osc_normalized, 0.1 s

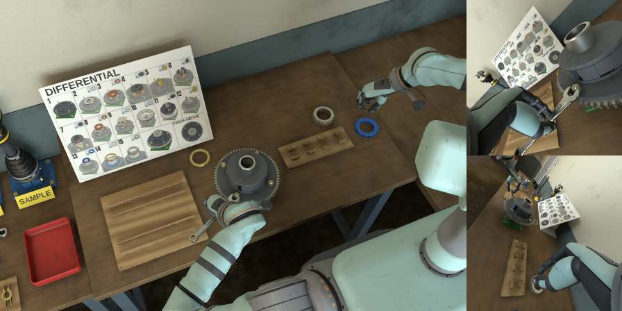R 473 -229 203, 0 0 -100, 58 82 0, 0, tips 12 30 105, 13 48 106, 5 37 63. L 386 235 92, 7 2 -100, -92 -39 -7, 10, tips 13 -28 104, 18 -51 105, 3 -51 105. Base. Camera -87 366 1180, 49 -18 -85, -37 -93 -1

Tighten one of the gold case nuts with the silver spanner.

[0.000, 0.000, 0.000, 0.000, 0.000, 0.000, 1.00, 0.000, 0.000, 0.000, 0.000, 0.000, 0.000, 0.000, 0.000, 0.000, -0.011, 0.013, 0.002, 0.000, 0.000, 0.000, 1.00, 0.000, 0.000, 0.000, 0.000, 0.000, 0.000, 0.000, 0.000, 0.000, 0.000, 0.000, 0.000]
